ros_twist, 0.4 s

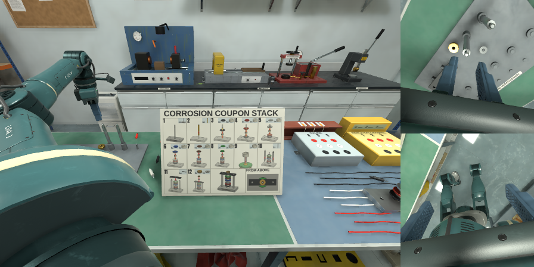R 335 -110 450, 0 0 -100, 0 -100 0, 110. L 229 772 189, -2 0 -100, -32 -95 1, 28. Base. Head 44 34. Camera 93 62 501, 60 57 -56, 69 -72 0

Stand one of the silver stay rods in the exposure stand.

right_twist: {linear: {x: 0.000, y: 0.000, z: 0.000}, angular: {x: 0.00, y: 0.00, z: 0.00}}
right_gripper: {position: 0.110}
left_twist: {linear: {x: 0.007, y: 0.001, z: -0.044}, angular: {x: 0.00, y: 0.00, z: 0.00}}
left_gripper: {position: 0.028}
cmd_vel: {linear: {x: -0.001, y: 0.001}, angular: {z: 0.000}}
head: {pan: 0.00, tilt: 0.00}
